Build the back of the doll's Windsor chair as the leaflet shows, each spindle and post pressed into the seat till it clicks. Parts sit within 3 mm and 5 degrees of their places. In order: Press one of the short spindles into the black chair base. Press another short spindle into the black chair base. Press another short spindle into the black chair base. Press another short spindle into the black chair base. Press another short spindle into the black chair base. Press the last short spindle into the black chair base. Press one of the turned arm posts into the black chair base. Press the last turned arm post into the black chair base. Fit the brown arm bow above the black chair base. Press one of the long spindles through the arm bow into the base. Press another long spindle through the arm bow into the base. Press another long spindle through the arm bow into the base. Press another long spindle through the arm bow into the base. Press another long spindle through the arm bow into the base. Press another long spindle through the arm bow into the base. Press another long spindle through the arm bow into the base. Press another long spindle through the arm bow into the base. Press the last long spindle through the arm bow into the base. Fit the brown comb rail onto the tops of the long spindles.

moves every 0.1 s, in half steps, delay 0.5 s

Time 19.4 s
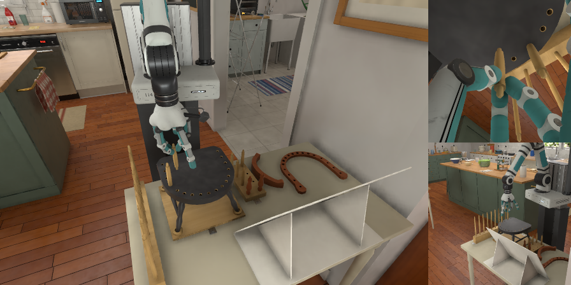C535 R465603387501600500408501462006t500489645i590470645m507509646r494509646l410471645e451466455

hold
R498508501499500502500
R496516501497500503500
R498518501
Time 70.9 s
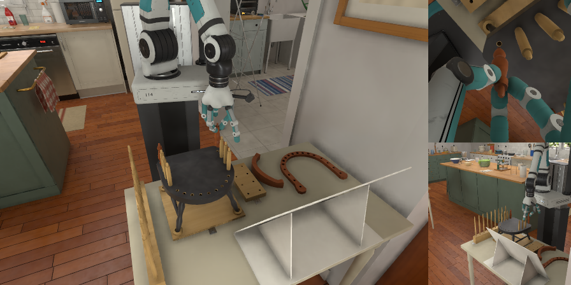C535 R501603420498600499408498462009t500488645i589471645m508511646r492510646l410471645e455464469

R498518501
R498516501
R498514499
R498514501
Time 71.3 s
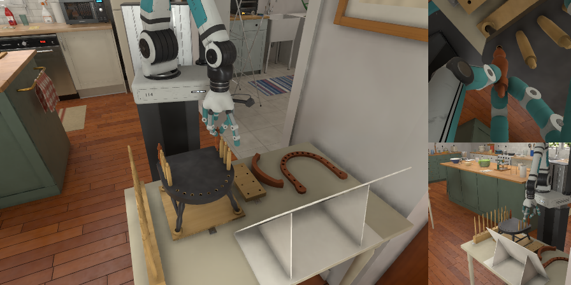C535 R501608420497600498408497462009t500488645i589471645m508511646r492510646l410471645e459465466

R498516501t500523483r517482483l501500500
Rt500525482m485480484r515480483
R498502501
R498490501
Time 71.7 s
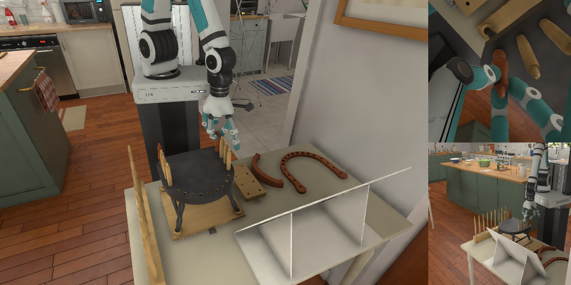C535 R501611420498600498408497462009t500488645i589471645m508511646r492510646l410471645e461465464

R498490499
Rt500522484m486482485r514482485
Rt500525481m485480483r515480482
hold
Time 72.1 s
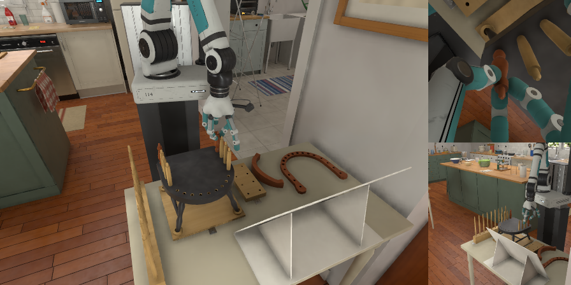C535 R501611420498600498408497462009t500489645i589471645m508511645r492510646l411471645e461466463

Rt500519487m488484488r512484488
R498496499t500507496m496494496r504495496
R498498499t500499500m500501500r500501500
hold
Rm500501500r500501500
Rt500500499m501500499
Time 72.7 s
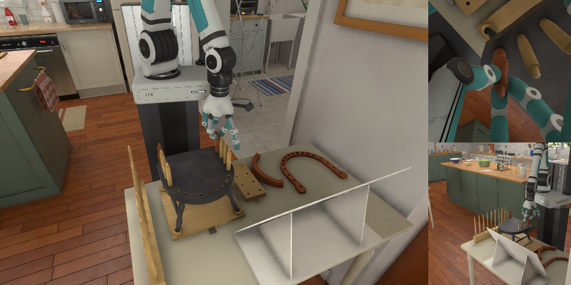C535 R501611420497600498408497462010t500488645i589471645m509511646r492510646l411471645e461465464

R498500501t500497499i503499499m502502499r499503499l497499499
Rr499503499
hold
Rt500499501i509497495m500501501l492497495
R498500501t500499502i514495491r499501501l487496492
Rt500498502i515495490m500500501l487496492
Ri513496491l489496492
